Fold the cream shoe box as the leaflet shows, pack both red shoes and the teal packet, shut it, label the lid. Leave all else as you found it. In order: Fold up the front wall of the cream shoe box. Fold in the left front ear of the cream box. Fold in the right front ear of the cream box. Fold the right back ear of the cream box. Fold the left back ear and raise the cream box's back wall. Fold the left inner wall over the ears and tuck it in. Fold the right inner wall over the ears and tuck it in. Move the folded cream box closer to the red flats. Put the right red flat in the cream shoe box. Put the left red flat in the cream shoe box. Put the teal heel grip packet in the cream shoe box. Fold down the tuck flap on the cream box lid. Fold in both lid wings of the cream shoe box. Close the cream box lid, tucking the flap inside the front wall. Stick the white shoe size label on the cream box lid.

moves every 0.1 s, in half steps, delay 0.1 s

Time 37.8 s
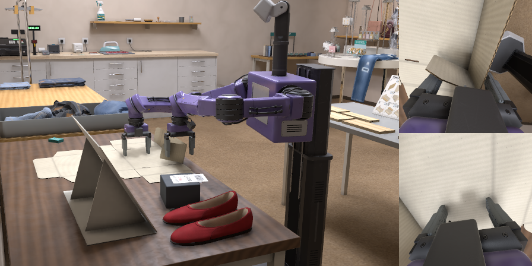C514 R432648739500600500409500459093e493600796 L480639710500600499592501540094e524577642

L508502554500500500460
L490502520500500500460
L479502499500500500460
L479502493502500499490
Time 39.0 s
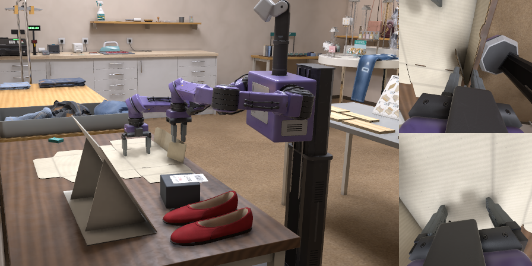C514 R432648739500600500409500459094e493600796 L479625720499600500591501540030e522568649

L496488497
hold
hold
hold
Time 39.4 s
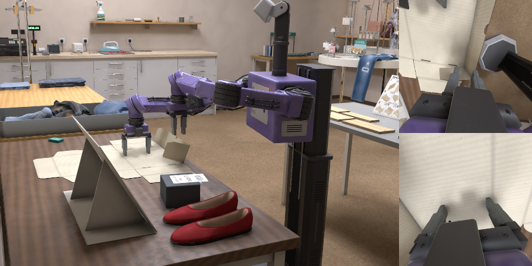C514 R432648739500600500409500459094e493600796 L479619719500600500592500540030e523565648

hold
L496504500
hold
hold
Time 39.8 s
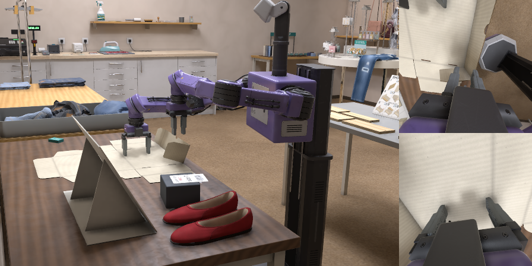C514 R432648739500600500409500459094e493600796 L479619719500600500592500540030e523565648

hold
R498486510 L480500496
R497450517 L462498494500500500540
R494406525e491460522 L440494491500500500540
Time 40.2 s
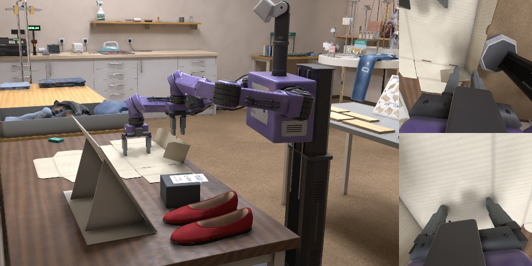C514 R432647739500600500409500459094e493600797 L477620718500600500592500540030e523566648

R497376530498500501460e489448523 L434494492500500500540
R515376544500500500460e497452544 L436508491500500500526
R536390560500500500460 L441530493
R562424579500500500460 L454552498
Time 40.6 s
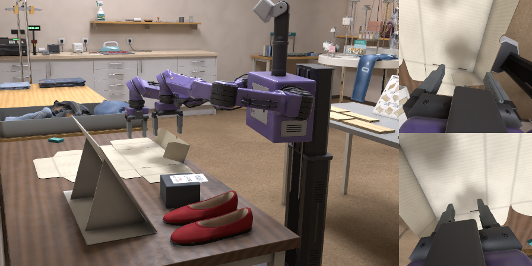C514 R433627745499600500409499459046e491592802 L466619717501600500592499540094e521567653

R583456593502500499468 L470566501e491546518
R598478602 L485572505
R604488601501500497500e562494630 L495576507501500502500
R606492600499500498500e572494623 L499576507
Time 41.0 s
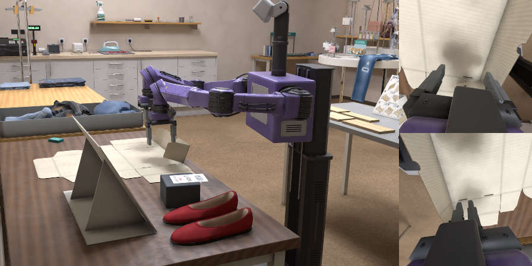C514 R446619761498600500409498459014e496588821 L461630717501600500592499540094e519573657

R603498599e583494618 L502576508
R596520598498502501500e597496613 L501566506
R582550592499502503500 L501556506
R556586575497502504500 L501544502
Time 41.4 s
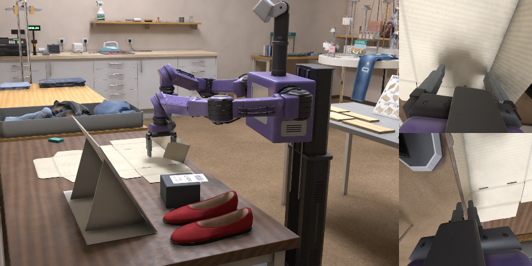C514 R463620777497600499409497460014e510587842 L461643719500600500592500540094e519580658

R530610557498500505500 L501538502
R510612540 L500532500
R496598529498500505500 L500526500
R470568530495500513500
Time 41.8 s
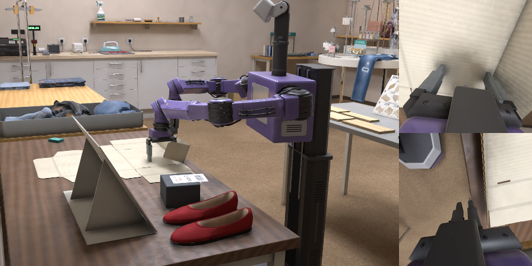C514 R469635786494600498409494460014e524587853 L461647719500600500592500540093e519583659

R440542536491500522506
R416520529487500528500
R408508517485500529521
R418498500489500523500
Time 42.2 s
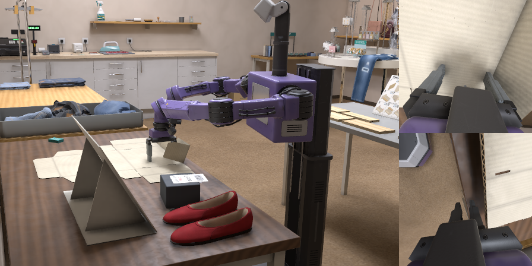C514 R462644792484599493410483461020e528587856 L461647719500600500592500540093e519583659

R434492487494500512528
R455488471503500496500
R474486455507500483524
R495484438513500472500
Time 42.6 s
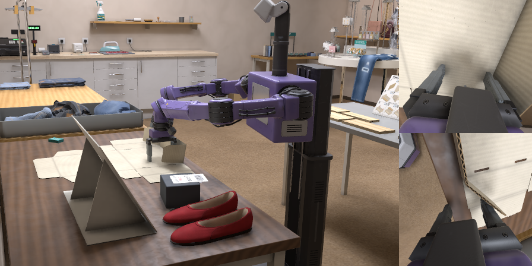C514 R450643791476596489412473461069e525589853 L461647719500600500592500540093e519583659

R510482429516500468500
R517484421514500469500
R521488419512500474500e435510429
R530494419507500483500
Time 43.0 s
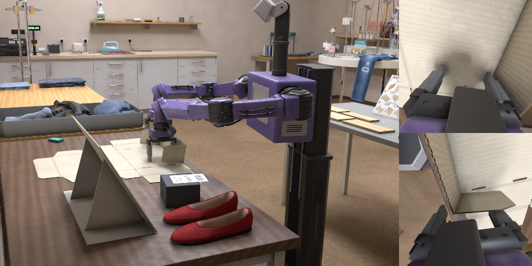C514 R451640778495600497408494460093e512592842 L461647719500600500592500540093e519583659

R543498424
R562502439
R570502457500500500460
R542502473500500500460e504506503
